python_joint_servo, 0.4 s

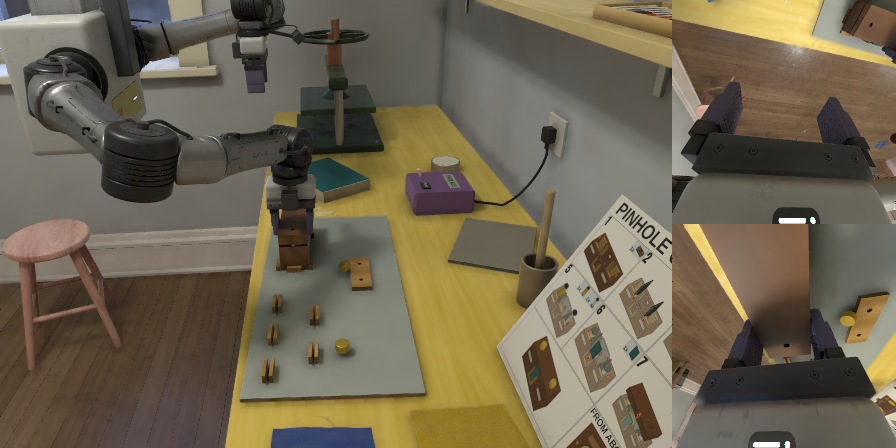R joints 81 58 -97 112 80 -79 -32, 464 -290 89, -1 0 -100, 100 -5 -1, 57. L joints 99 17 -79 111 103 -99 97, 395 -10 322, 0 0 -100, 0 -100 0, 94. Torso joints 293. Base. Camera 507 -1302 607, 4 89 -46, 100 -6 -3
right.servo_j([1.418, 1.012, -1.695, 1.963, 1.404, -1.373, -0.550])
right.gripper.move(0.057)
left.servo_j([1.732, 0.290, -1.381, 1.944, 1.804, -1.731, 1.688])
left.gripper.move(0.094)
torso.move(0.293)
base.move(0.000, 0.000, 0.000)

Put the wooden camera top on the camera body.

right.servo_j([1.403, 1.008, -1.698, 1.955, 1.392, -1.360, -0.552])
right.gripper.move(0.047)
